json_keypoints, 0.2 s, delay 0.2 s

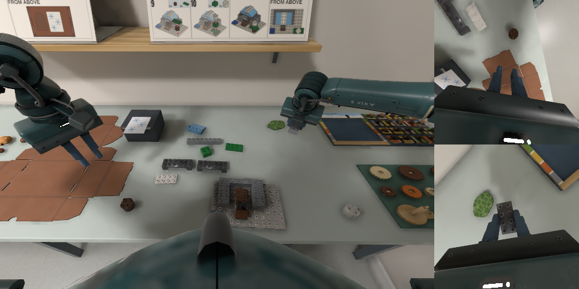R 586 -284 70, 41 -24 -88, -50 -86 1, 30. L 359 292 158, 0 1 -100, -79 62 1, 19. Base. Head 0 46. Camera 110 0 454, 70 0 -72, 0 -100 0
{"right": {"points": [536.9, -255.1, 175.4, 598.3, -262.5, 69.5, 573.0, -306.0, 69.9]}, "left": {"points": [359.8, 291.5, 277.5, 344.0, 304.5, 157.6, 374.9, 280.2, 157.4]}, "base": [0.0, 0.0, 0.000], "head": [0.000, 0.799]}

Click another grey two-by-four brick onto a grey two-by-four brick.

{"right": {"points": [453.1, -174.8, 183.6, 508.3, -187.4, 77.4, 500.5, -205.8, 77.4]}, "left": {"points": [359.7, 291.5, 277.6, 344.0, 304.5, 157.7, 374.9, 280.2, 157.5]}, "base": [-0.1, 0.1, 0.000]}
